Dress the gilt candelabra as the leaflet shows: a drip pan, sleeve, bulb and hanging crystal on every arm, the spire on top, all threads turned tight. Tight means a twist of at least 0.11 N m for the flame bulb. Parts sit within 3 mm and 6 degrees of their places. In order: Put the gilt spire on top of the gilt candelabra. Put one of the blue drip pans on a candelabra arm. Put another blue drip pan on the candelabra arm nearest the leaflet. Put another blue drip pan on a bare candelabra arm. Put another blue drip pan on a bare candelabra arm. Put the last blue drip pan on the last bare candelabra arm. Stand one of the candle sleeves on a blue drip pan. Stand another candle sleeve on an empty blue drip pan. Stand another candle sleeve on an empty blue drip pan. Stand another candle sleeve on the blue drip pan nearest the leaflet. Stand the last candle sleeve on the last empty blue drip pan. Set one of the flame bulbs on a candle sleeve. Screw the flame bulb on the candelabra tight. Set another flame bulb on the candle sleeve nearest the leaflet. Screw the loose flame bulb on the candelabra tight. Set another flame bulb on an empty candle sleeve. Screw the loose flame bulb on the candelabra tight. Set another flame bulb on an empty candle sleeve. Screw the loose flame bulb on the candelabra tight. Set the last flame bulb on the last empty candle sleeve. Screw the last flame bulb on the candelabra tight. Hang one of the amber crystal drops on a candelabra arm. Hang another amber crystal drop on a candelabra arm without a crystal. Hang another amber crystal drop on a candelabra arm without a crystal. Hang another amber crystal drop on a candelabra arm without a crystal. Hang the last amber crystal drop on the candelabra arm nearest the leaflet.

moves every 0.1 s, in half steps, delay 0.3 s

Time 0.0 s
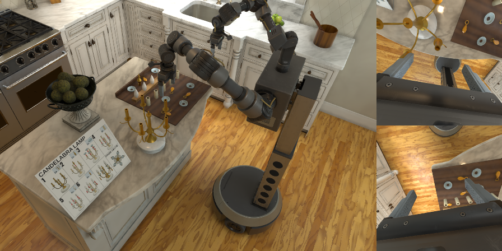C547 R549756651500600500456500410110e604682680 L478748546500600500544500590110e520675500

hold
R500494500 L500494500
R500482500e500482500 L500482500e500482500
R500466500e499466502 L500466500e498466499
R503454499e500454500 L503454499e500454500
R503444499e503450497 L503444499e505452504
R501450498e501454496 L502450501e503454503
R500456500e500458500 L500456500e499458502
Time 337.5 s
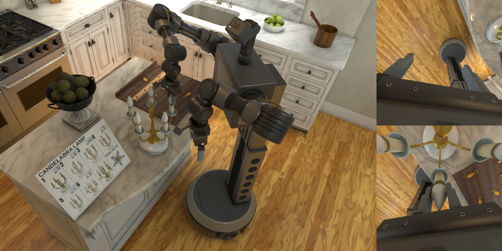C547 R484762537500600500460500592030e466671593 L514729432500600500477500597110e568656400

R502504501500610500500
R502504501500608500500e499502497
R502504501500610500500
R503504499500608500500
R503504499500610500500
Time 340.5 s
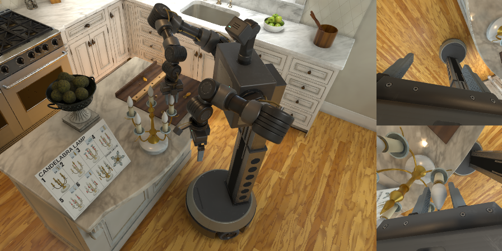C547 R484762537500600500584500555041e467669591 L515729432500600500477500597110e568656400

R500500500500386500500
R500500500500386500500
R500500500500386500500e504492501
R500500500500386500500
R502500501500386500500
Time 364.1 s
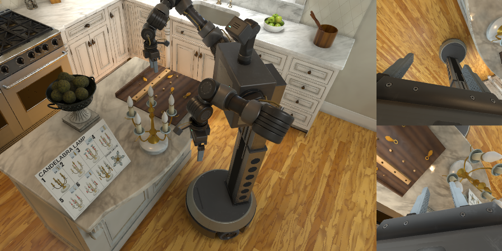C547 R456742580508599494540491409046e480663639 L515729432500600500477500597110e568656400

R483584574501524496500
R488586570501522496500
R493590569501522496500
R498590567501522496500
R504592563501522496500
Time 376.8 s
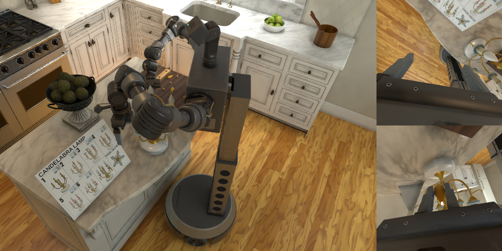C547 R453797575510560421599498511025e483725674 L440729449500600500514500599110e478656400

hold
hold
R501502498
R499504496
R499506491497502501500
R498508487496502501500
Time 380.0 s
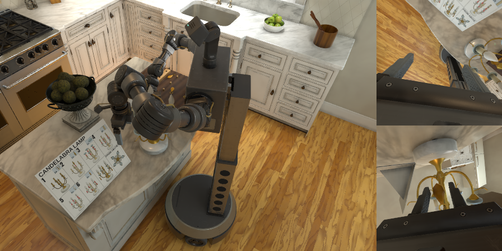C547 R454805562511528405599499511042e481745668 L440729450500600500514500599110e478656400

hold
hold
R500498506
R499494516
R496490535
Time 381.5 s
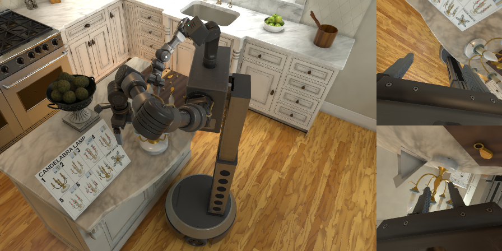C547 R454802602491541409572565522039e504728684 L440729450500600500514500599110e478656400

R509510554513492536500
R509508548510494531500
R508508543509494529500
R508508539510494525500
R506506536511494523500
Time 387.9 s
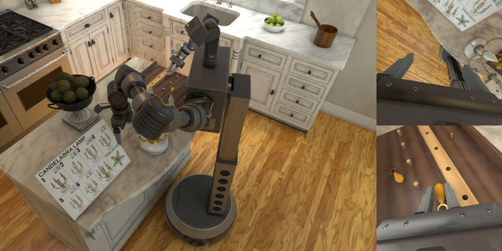C547 R469821683444568453429489570025e544720688 L440729450500600500514500599110e478656400

R466472422540482495500
R466478422539484492500
R464480420537484492500
R464484420535484491500
R462488419533484490500
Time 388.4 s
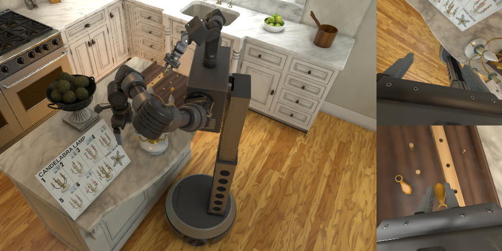C547 R461812662454585476418469548025e545717688 L440729450500600500514500599110e478655400

R459490416534484488500
R460492414532484488500
R462494419527484488500
R467496431523488489500e340506449
R477498452518492491500e375494452
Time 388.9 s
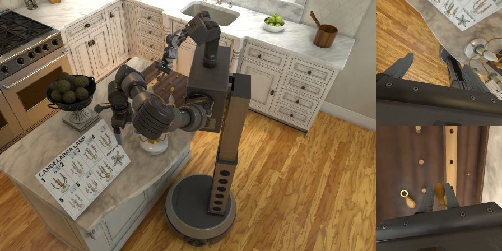C547 R453808642462593495410465526025e514723687 L440729450500600500514500599110e478655400

R489500471510496495500e423486467
R496500486505498498500
hold
hold
hold
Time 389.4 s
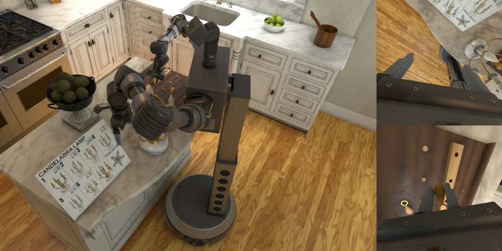C547 R446807629468595507406468513025e488722677 L439729449500600500513500599110e478656400

hold
B498500500
B491500499
B482500497
B473500496
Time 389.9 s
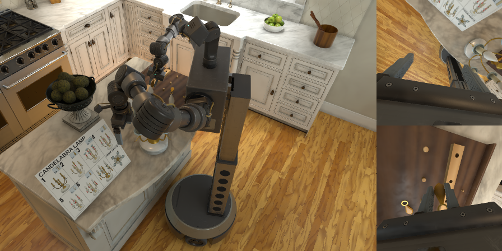C547 R446808628469595508406468512025e487722677 L440729450500600500514500599110e479656400

B464500495
B456500494
B448500492
B442501491
B438501491
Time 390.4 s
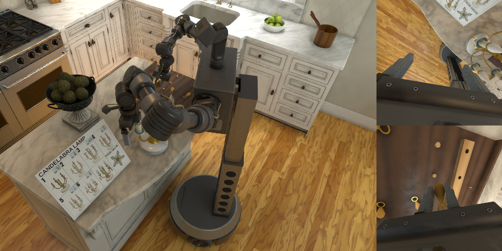C547 R461808628469595508406468514025e506722675 L452729449500600500515500599110e493656399

B435501492
B433500493
B432500492
B432501490
B434501489
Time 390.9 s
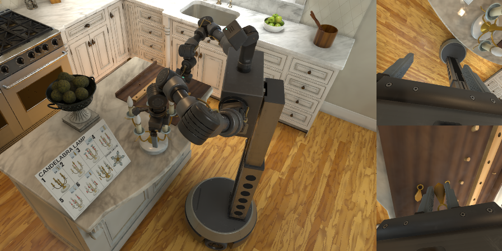C547 R502808625469595509407468517025e545722671 L487729447500600500518500598110e523656395

B439501493
B444500494
B449500494
B457500494
R496502501 B464500494
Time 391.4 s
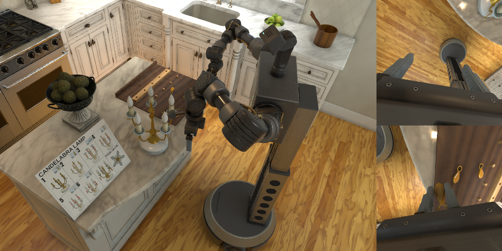C547 R540807621469595510407468520025e585722666 L519729443500600500522500598110e553656391

B472500495
B482500497
B492500499
hold
hold
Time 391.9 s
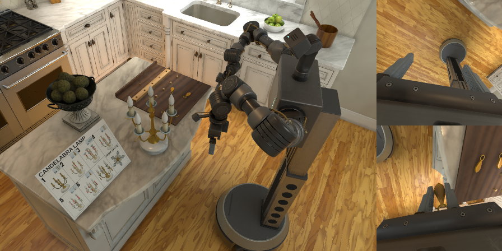C547 R560807618469595511408468522025e605722663 L536729441500600500523500597110e569656388

hold
hold
hold
B500500501
B500500509
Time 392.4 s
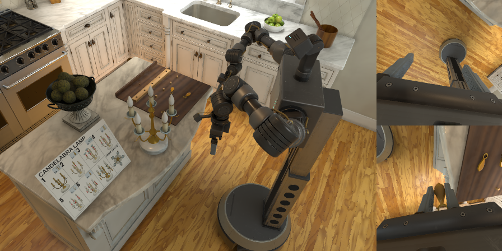C547 R559808618470595511408468522025e605722663 L535729441500600500523500597110e569656388

B500500521
R497500497 B500500535
B500500546
R499498496 L505500493 B500500555
L504500495 B500500564
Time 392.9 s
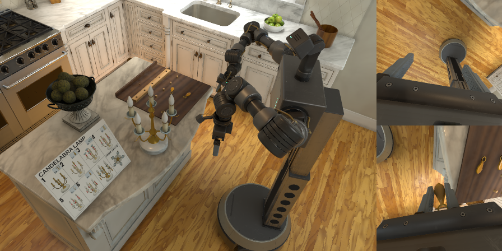C547 R555808615469595509407468518025e596722660 L538729437500600500519500598110e576656384

B500500570
L500500500 B500500573
B500500574
R501498498 B500500573
B500500570
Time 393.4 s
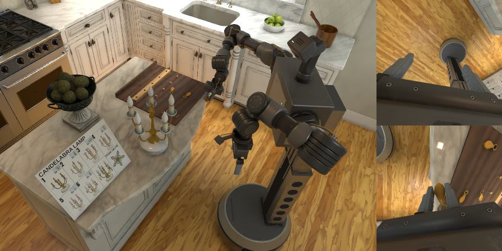C547 R530808587468595501406468493025e560722643 L561729411500600500493500600110e609656371

B500500563
R501500503 B500500556
B500500545
B500500533
B500500522
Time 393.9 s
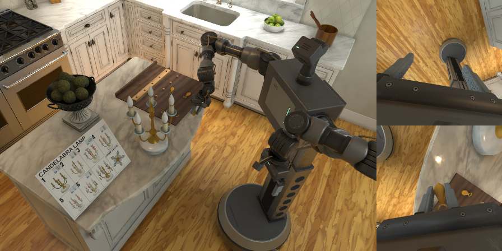C547 R514807558469595494410468471025e528722618 L586729394500600500470500595110e645656366

L497498503
R501500504
hold
L499500502
hold
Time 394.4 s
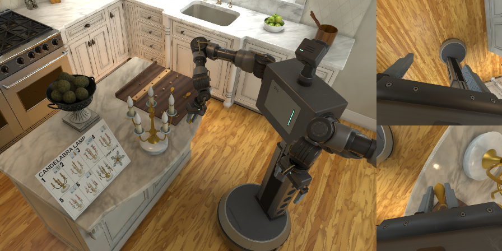C547 R511807547469595491413468463025e521722609 L596729390500600500461500592110e655656367

hold
hold
R499498491502500501500
R494496481504498499500e478486465
R489492464508496496500e465466437
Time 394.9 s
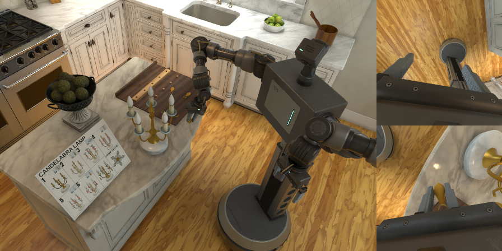C547 R511807547469595491413468463025e521722610 L596729390500600500461500592110e654656367

R485486446512494496500e453446403
R482482424518492496500e450436364
R477478407520490496500e457428339
R475476400522488497500e473436334
R475474394524488498500e489440331
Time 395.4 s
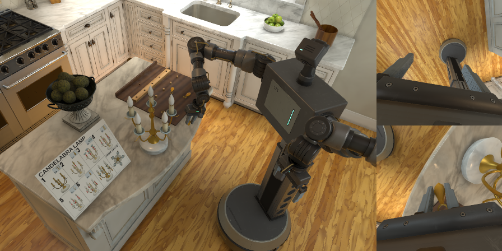C547 R508805536472596498414474456025e512712589 L596729390500600500461500592110e655656367

R477480397524488498500e506452337
R470478397524486498500
R467480402523486500500
R466484410523486500500e538480365
R467490425519488500500e540486385
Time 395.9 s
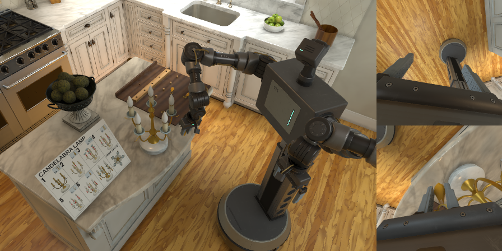C547 R500799509474595516419487443025e510699546 L596729390500600500461500592110e654656367

R469490438514490503500
R478494460509492503500
R484496480506494502500
R492500493
hold
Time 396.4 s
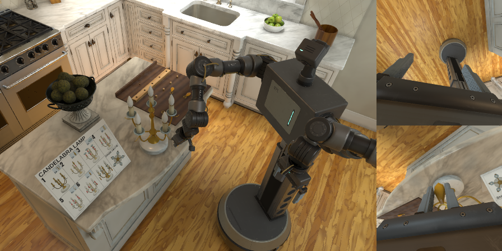C547 R493797490472592528425497434025e519698519 L596729389500600500461500592110e654656367

hold
hold
hold
R499500502498500499500
R496504505497500497500
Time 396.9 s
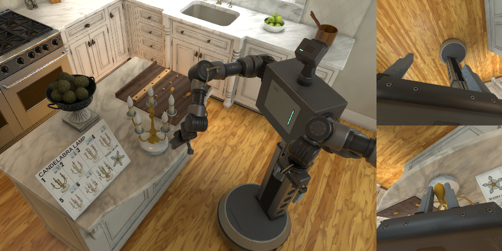C547 R491796489471591529426497433025e520698518 L596729390500600500461500592110e654656367

R493508508496500494500
R492510510494500494500
R488514515494500494500
R486516516495500496500
R486516516503500503500
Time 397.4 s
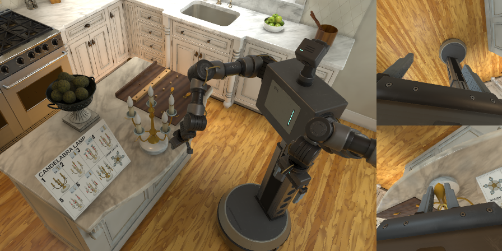C547 R490798490474593526426498433025e518699521 L596729390500600500461500592110e654656367

R487514514509500510500
R487514512514500513500
R487512514516500514500
R489510513516500514500
R492508512516500516500
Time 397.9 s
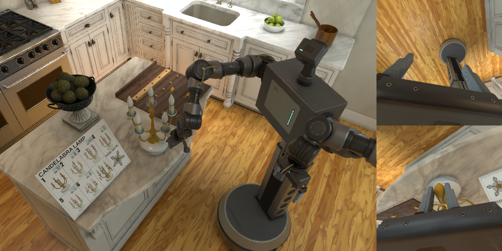C547 R486802494470591530426498433025e517702521 L596729390500600500461500592110e654656367

R492506510514500513500
R493504508511500510500
R496502505508500507500
hold
R499500502501500503500
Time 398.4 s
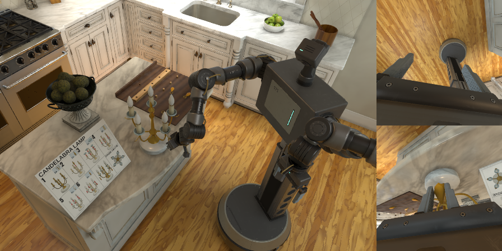C547 R484804497461583540426498432025e521707512 L596729390500600500461500592110e654656367

hold
hold
R500500500
hold
R501500498500500500517
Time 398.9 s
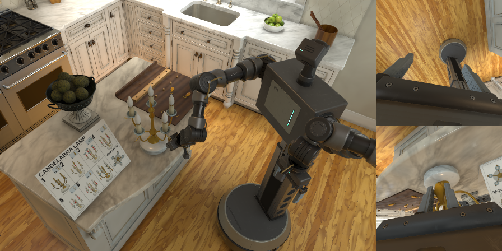C547 R484804497458580542426498432025e522708511 L596729390500600500461500592110e654656367

R500500500
hold
hold
hold
hold
hold
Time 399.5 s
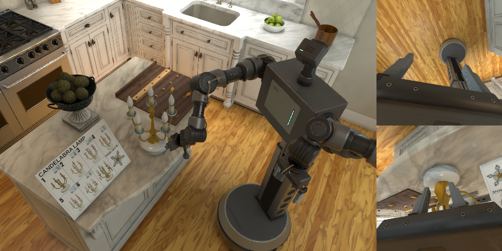C547 R484804497458580542426498432042e522708511 L596729390500600500461500592110e654656367

hold
R503494497
R507486492
R515472486
R522460480497504501500
R528452476487522508500e518450485
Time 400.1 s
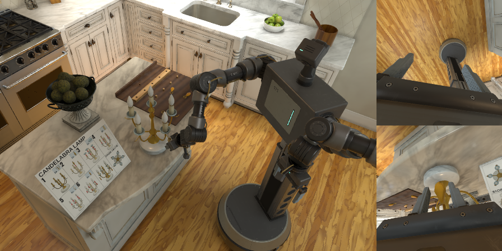C547 R484803497458580542426498432042e522707511 L596729390500600500461500592110e654656367

R532448475476542515500e519442488
R539448480468556519500e516440497
R544450488466562520500e513438506
R547458504468560519500e504446520
R547464516468560519500e501446528
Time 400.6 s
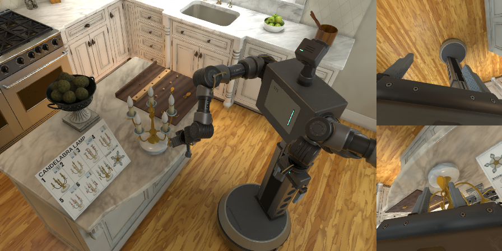C547 R492791491461583540412481456042e526695509 L596729390500600500461500592110e654656367

R545478528471558517500e493458538
R543486536471558515500e490464541
R538496543474558514500e487472542
R533502545475556512500e484480547
R530506548476558513500
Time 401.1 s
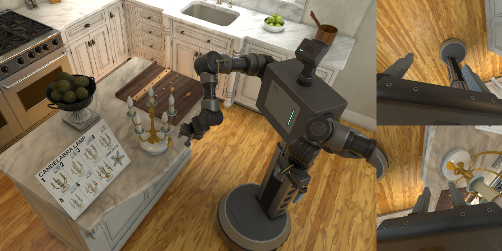C547 R504783495468588535409461514042e526682516 L596729390500600500461500592110e654656367

R527510552477558511500
R522512552477560511500
R520514553477560511500
R518516557477564511500
R518518559477566511500e479508567
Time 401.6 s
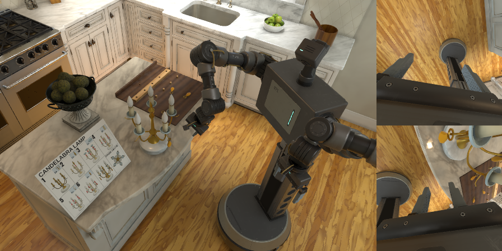C547 R512785508474592530435460565042e520680530 L596729390500600500461500592110e654656367

R515520560479570512500e481512567
R514520562479574512503e480518576
R512522563478576509500e481524585
R507524566478578507500e487520591
R504526569480580508500
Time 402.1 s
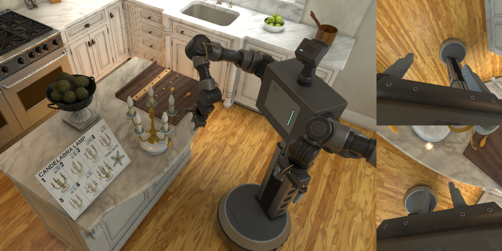C547 R517790525482595524498475597045e514684549 L596729390500600500461500592110e654656367

R501526570483582507500
R498526567483582507500
R496526566485582505500e505548612
R490526566486584504500
R486526565487584502500
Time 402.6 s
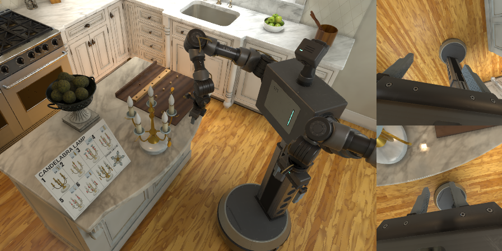C547 R517796541491598518561492579045e512691575 L596729390500600500461500592110e655656367

R481526566489584500500
R478528562491584501500e530542589
R473526558492584499500e533542581
R470524557494584498500
R466524554495582496500
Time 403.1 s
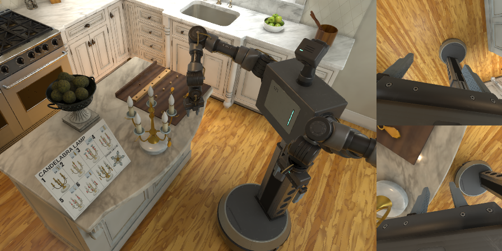C547 R512804560501600509600499506045e518702602 L596729390500600500461500592110e655656367

R463526551497584497500
R458524549498584495500
R454524546500584494500e508514513
R450522540501582492500
R448522535503582491500
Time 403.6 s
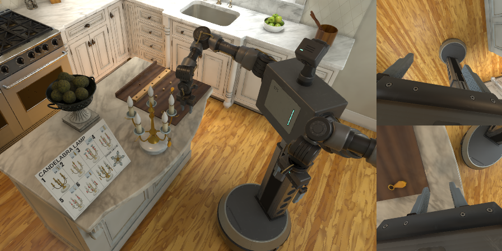C547 R503810573509600503580495440045e525710615 L596729390500600500461500592110e654656367

R446522532504582489500
R445522530506582489500
R445522525506578489500
R447520520508572488500
R455516514508562490500
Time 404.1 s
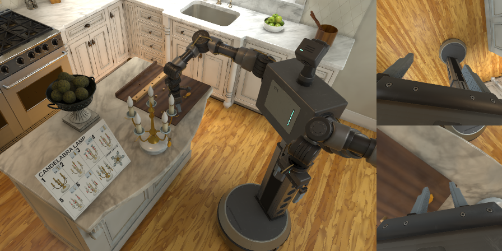C547 R488817583519598495508493401045e522715612 L596729390500600500461500592110e654656367

R463512510507548492500
R474510508505532493500
R486506504503520497500e487504476
R495502502503510499500e495498490
R498500499500502500500
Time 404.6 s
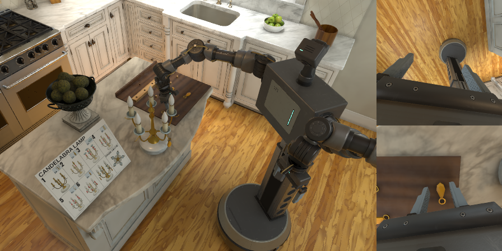C547 R478820586524597490464499407045e516723600 L596729390500600500461500592110e654656367

R500500500
hold
hold
R500506500
R500514500
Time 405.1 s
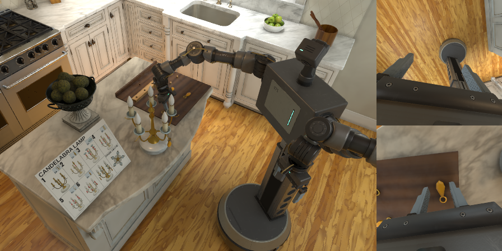C547 R478821586524597490460500408045e516723599 L596729390500600500461500592110e654656367

R502528501500502500500
R501540503500502500493
R501544503
R499542502500500500491
R500532500
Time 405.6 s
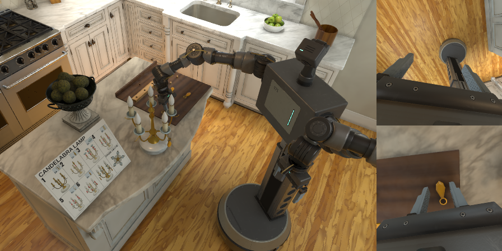C547 R478826586524597490460500408044e515727597 L596729390500600500461500592110e654656367

R500518500
R500506500
hold
hold
R500500500500500500483
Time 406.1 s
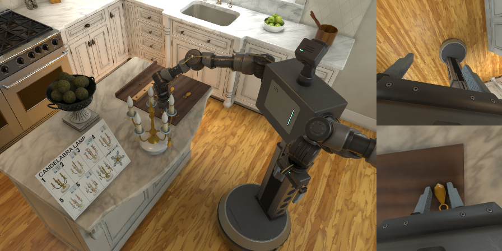C547 R478833586524597489460500409035e515732594 L596729390500600500461500592110e654656367

hold
hold
hold
hold
hold
R500492500
